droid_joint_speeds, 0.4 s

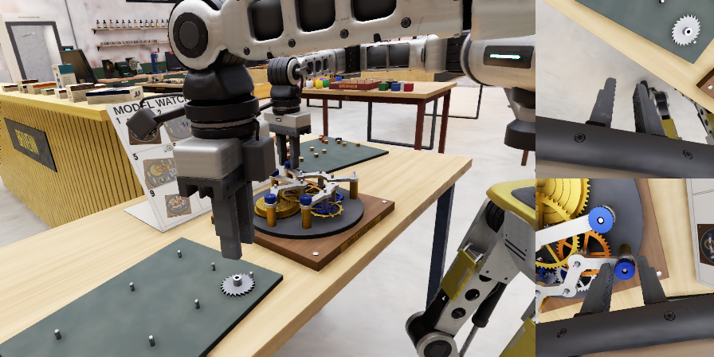R joints 88 45 -90 98 -91 89 -167, 464 -203 96, 0 0 -100, 63 -77 0, 30. L joints 110 37 -113 70 -71 85 5, 548 265 167, 0 0 -100, -40 -92 0, 22. Torso joints 424. Base. Camera 506 600 363, 1 -93 -36, -100 1 -7

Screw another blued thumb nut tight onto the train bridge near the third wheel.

[0.00, 0.00, 0.00, 0.00, 0.00, 0.00, 0.04, 1.00, 0.00, 0.00, 0.00, 0.00, 0.00, 0.00, 0.00, 0.80, 0.000, 0.000, 0.000, 0.000]
